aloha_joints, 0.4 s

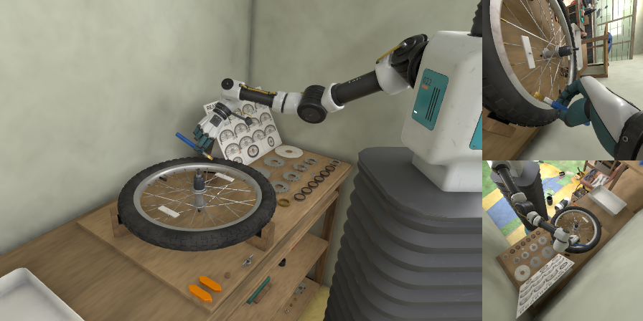R joints 38 40 52 75 -75 -118, 571 -491 948, 56 -12 -82, 20 98 -1, 8, tips 15 35 124, 23 58 125, 6 59 125, -10 43 56, -22 42 51. Torso joints 444. Base. Camera 500 655 1477, -7 -89 -45, -100 5 4
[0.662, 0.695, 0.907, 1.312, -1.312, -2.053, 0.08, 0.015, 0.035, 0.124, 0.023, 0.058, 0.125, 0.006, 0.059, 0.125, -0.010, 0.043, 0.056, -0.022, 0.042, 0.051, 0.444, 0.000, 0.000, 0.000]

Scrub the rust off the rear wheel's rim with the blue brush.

[0.660, 0.695, 0.913, 1.312, -1.312, -2.046, 0.00, 0.020, 0.061, 0.113, 0.020, 0.042, 0.119, 0.006, 0.048, 0.120, -0.010, 0.043, 0.056, -0.021, 0.041, 0.051, 0.444, -0.001, -0.003, 0.005]
